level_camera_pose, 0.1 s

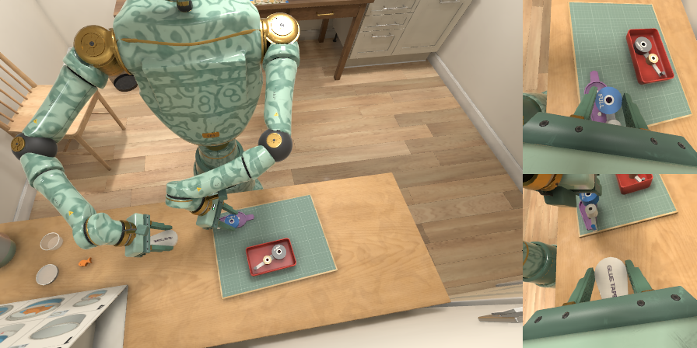R -272 794 207, 60 79 12, 21 -1 -98, 54. L -77 806 270, 61 78 -9, -14 0 -99, 45. Base. Camera 1727, 2 88 48, 100 -2 0
R432699302560579512521499402054 L481701317561578491486500401045 B500500500

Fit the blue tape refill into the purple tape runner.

R432699302560579512521499402044 L485703322562578493487501401035
